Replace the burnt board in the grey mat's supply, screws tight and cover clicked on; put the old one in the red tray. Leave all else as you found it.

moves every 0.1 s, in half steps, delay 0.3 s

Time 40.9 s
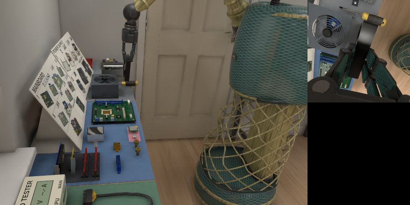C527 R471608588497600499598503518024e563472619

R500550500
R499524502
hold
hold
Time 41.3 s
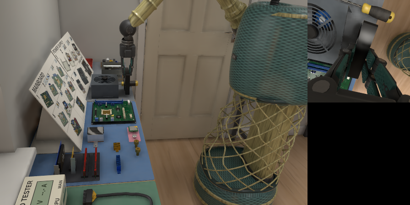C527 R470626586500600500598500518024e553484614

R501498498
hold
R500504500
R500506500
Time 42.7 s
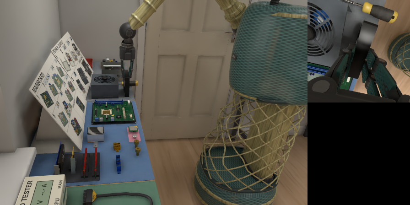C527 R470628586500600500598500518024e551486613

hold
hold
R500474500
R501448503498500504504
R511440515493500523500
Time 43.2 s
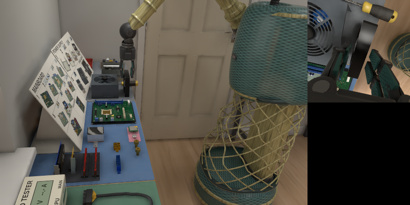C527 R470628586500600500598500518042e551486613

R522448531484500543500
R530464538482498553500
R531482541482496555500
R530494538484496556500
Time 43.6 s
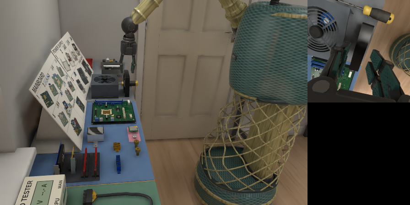C527 R471620587493600498598507518046e558478615

R527498539486498555500
R530500538490500552500e503494519
R530508538492502551500e489512491
R528520537495504550500
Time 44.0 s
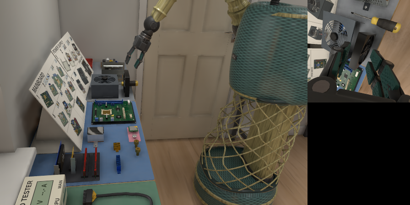C527 R477614596454587484586548516046e568465627

R527526539495504550500
R527534539496506548500
R527542539496506548500e414596452
R527546539496506548500e403618452
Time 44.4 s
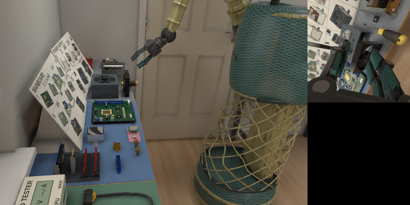C527 R484616604424562480561578511046e566467627

R527554535495506543500e400634464
R524564531496504537500e405646474
R520572525495502533500e409652489
R512586513497500523500e412644529
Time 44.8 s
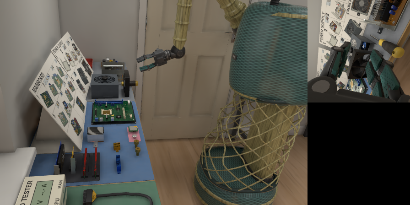C527 R490624613407531481531595505046e549486620

R504598506498500510500e429630540
R500588504498500504500
R500566500
R502534496
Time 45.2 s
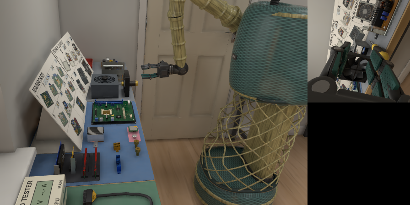C527 R494638618402509482509600502046e530515619

R503512499
hold
hold
R482504491500502500500
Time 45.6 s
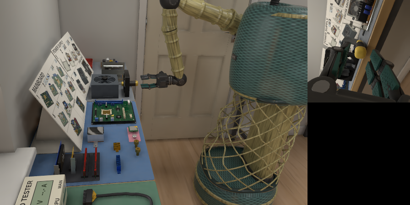C527 R494653619402507482507600501046e523532622

R466506484500506500500
R459506485
R460504488e502496496
R462504493e502496494
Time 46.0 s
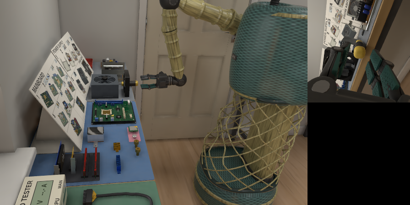C527 R493653618402507483507600501046e523532622

R467504495
R480500496
hold
hold
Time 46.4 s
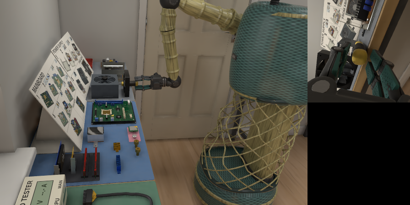C527 R484654616401507485507600501046e523532622

R502500501500500500460
R500500500500500500460
R500500500500500500460
R501500498500500500471
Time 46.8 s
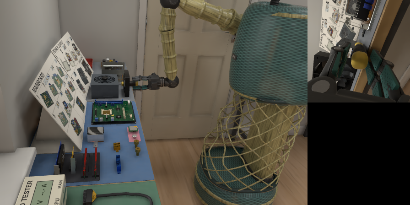C527 R481655615401507485507600501046e523531622

hold
hold
hold
hold
R499472502500500494500
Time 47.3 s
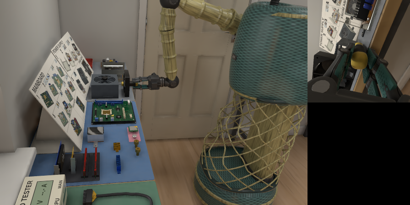C527 R481655615401507485507600501029e523531622

R497442501503500486500
R497418503504498480500e547376513
R495404502503498477500e564358518
R490400503504498476500e579350524
R490400503504500476500e588356538
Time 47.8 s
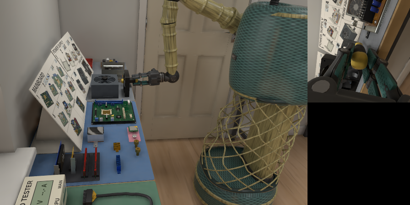C527 R481647615402514485514599503029e526522623

R491402505504500474500e592362559
R494406508506500470500
R495410513506500464500
R498412516508502460500
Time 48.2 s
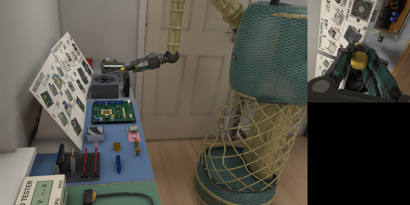C527 R479625616407533484532594506029e542491629

R494416519509502456500
R489422521507502455500
R484428524508500454500
R478438523509500452500
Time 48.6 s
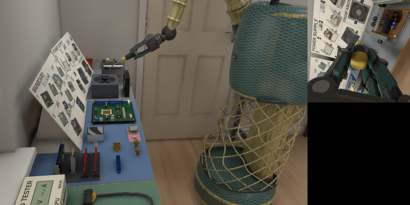C527 R478606619419558488557581511029e566464640

R473446524509500452500
R467452523509500452500e495506481
R459464526509500447500e462522493
R452474532507500445500e431538500
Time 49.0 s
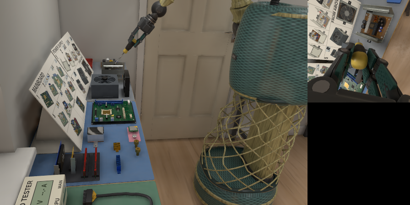C527 R475591624445583492582555515029e584453640

R453492530503514450500e418550490
R460512525501536455500e415562470
R473534513501562470500e431560448
R486548503501586487500
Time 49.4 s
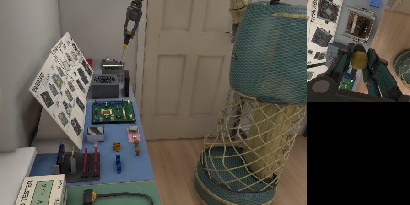C527 R466583630482598497597518516029e577457639

R496552498501598498500
R500550500501602503500
R500546500501592503500e487532447
R500538500502572501500e487516490
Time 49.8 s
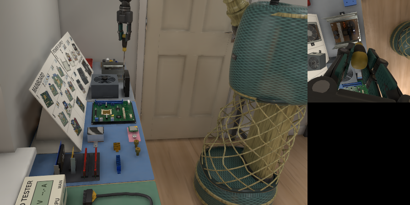C527 R461591633501600500594499465029e564468629

R501524503500548500500e490508503
R501508503500522500500e496502500
hold
hold
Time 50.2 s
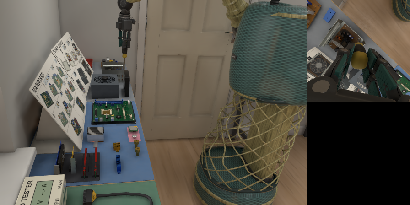C527 R461600633500600500555500417029e560475618

hold
hold
hold
hold
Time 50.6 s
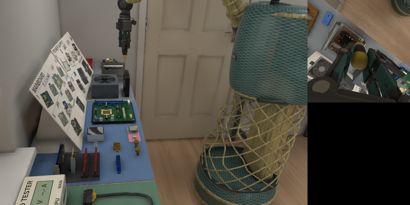C527 R461600633500600500551500414029e560475618

hold
R500510496
R499520491
R497524490
R498518495
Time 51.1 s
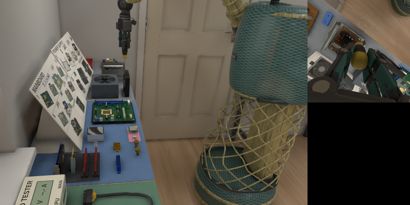C527 R461601633500600500551500414029e560475618

R501508498
hold
hold
hold
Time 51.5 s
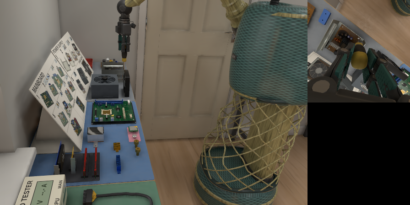C527 R461605632500600500551500414029e558477617

R500500500
R501502498
R499504497
R499506497
R500506500
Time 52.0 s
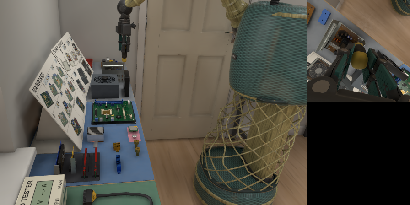C527 R461605631500600500551500414029e557477617

R502506501
R502506501
R501506498
R501506498
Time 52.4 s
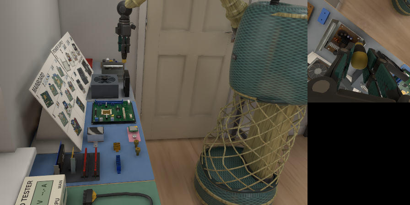C527 R461607631500600500551500414029e557478617

R500506500
R500506500
R500506500
R500500500
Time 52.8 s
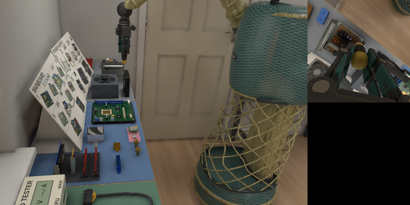C527 R461609631500600500551500414029e556479617

hold
hold
hold
hold
hold
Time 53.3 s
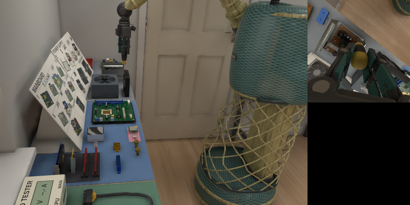C527 R461609631500600500551500414029e556479617

hold
R501504498
R501508498500492500500
R503508499500452500500
R504510502498412499500
R503510503496392498500
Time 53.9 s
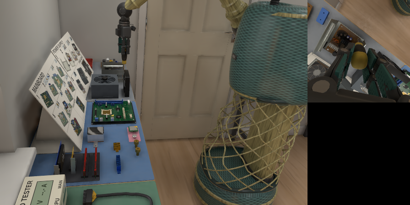C527 R461609631500600501551500414029e556479617

R503510503496386498500e488484599
R503510503498386499500e487490601
R503510503498386499500
R501510503498386499500
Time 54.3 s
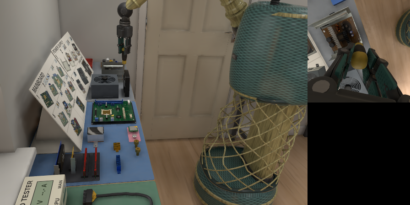C527 R462609631500600501593500464029e555476628

R501508503499388497500
R499508502497388497500e483516599
R499508502497386497500e482522601
R498510504496386498500e482526596
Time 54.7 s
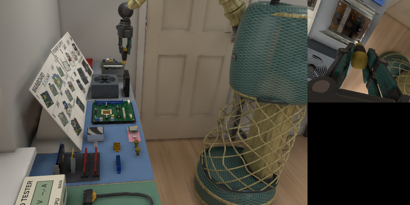C527 R462609632499600501588500547029e553474647

R499510502496388498500e484530593
R500510500498386499500e483534590
R497510501496386498500
R497510501496386498500
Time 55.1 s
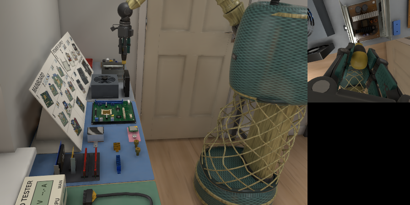C527 R462609633500600501523499597028e550478666

R498510499496386498500
R499510497496386498500e485550574
R499510497497386497500e484554571
R500510500497388497500e485554563
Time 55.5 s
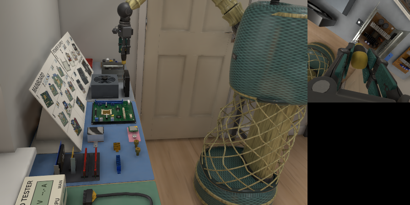C527 R461609632499600501433499574028e547486686

R500510500497388497500e485552557
R501510498498386499500e486550550
R499510497498394499500e487546542
R498510499498434499500
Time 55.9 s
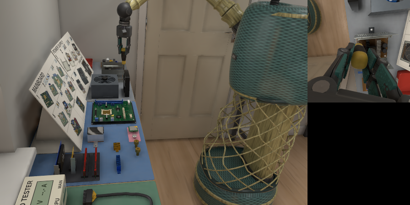C527 R461609632500600501400500509028e545494696

R500510500498476499500
hold
hold
R500500500
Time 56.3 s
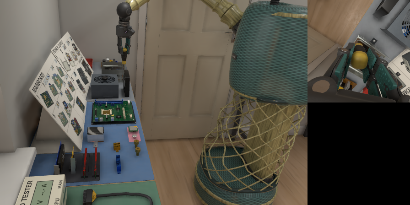C527 R461608632500600500413501450028e543502704

R500490500500508500500
R500488500500548500500
R500490500501590503500e510464470
R500494500502608501500e511460461
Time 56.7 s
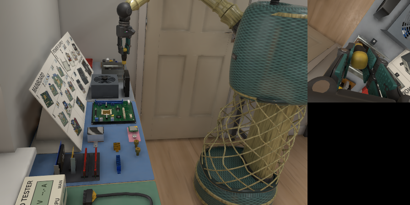C527 R461608632500600500413500450028e543502705

R502498501502610501500
R501496503502612501500
R504496502502612501500e513458447
R504496500500612500500
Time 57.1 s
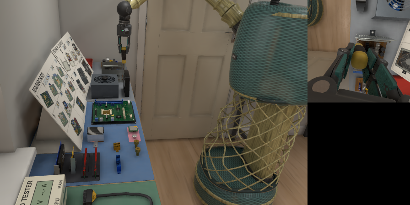C527 R461607632500600500401500514028e545495699

R502496501500612500500
R502496501502614501500
R503496499502612501500e513464425
R503496497502612501500
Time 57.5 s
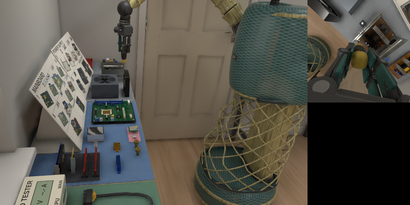C527 R461607633500600500446500584028e548486687

R501496498500612500500
R501496498500612500500e511478420
R501496498502610501500
R501496498502612501500
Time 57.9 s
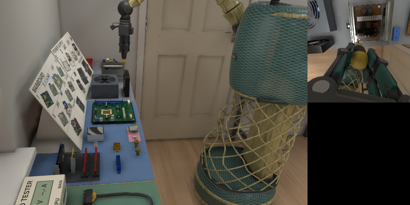C527 R462606632500600500528500596028e551478671

R501496498502612501500e511492416
R501498498502612501500
R500498500500612500500
R499496497500610500500
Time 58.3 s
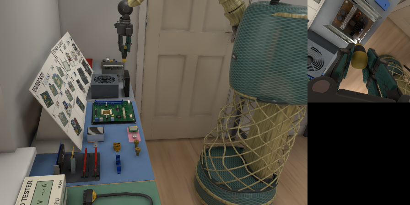C527 R462606632500600500591500542028e554473652

R497496497502612501500
R499498497502612501500e509516415
R498498499502604501500
R499498502502564501500
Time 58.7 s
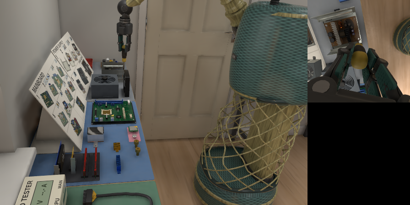C527 R461605632500600500591500459028e556474633

R500498500
R500498500500502500500
hold
R503502499
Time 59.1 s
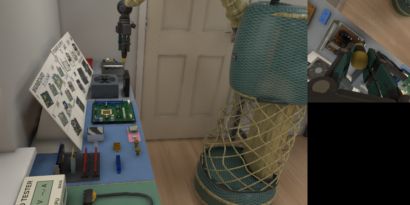C527 R461605632500600501551501414028e557477618

R506508500
R509514504
R507516503
R504512502
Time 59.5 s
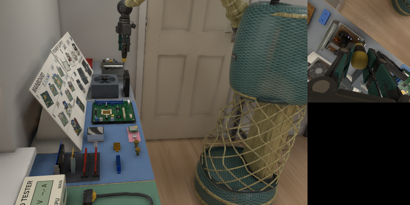C527 R461606632500600501551500414028e557477618

R500508500
R500506500500492500500
R500504500500454500500
R499502502498412499500
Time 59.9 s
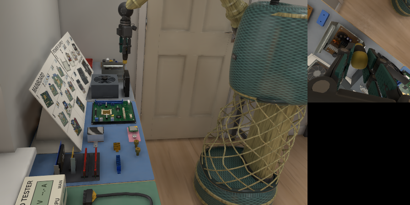C527 R462609632500600501551500414028e557478618

R498502506498392499500e487482594
R496504505496388498500
R497504503496386498500
R496504500498388499500
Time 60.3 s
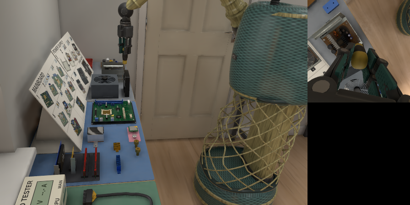C527 R462609632500600501583501445028e556476624

R496504498498388499500
R496504498496386498500e485510600
R498504499496386500500
R499504497496388500500
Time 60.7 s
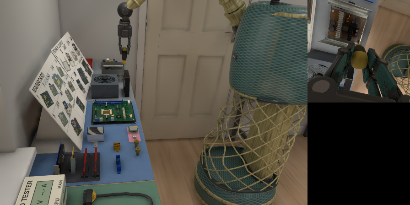C527 R461609633500600501596499527028e553475643

R500506496496388498500e484524591
R500506494496388498500
R502506496496388498500e486534592
R503506497496386498500
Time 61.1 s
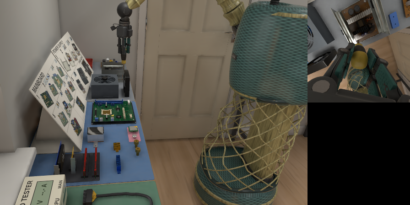C527 R461609633500600501543499590028e550477662

R503506499494386498500
R503506499495386496500
R503506499495388496500e485550578
R502506501497388497500
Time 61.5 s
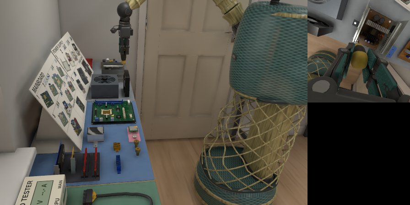C527 R461609632499600502459498591028e548483678

R502506501497388497500
R502506501497388497500e488552562
R501506498497386497500
R501506498496394498500
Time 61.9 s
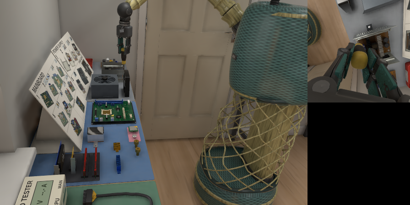C527 R461608632499600501404499529028e545491693

R501506498498436499500
R501506498500478500500
hold
hold
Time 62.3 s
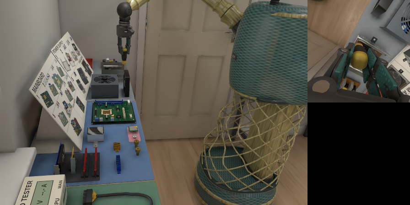C527 R461608632500600500412500453028e543500704

R502496501497500501500
R502486501497508501500e505498509
R500484500500548500500e506484492
R501492498502590501500e508466469
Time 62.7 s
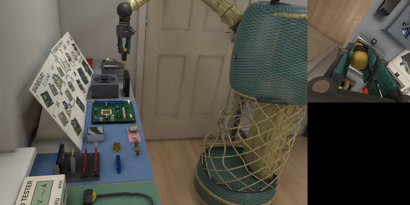C527 R461608632500600501414500449028e543501704

R501496498502610501500
R503496499502612501500
R502494501500612500500e512456451
R502496501500612500500
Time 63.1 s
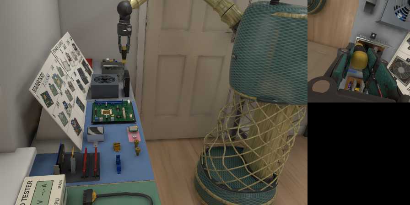C527 R461607632500600500400500493028e544498702

R502498501502612501500
R503496499502612501500e513460436
R501496498502612501500
R500496500500612500500
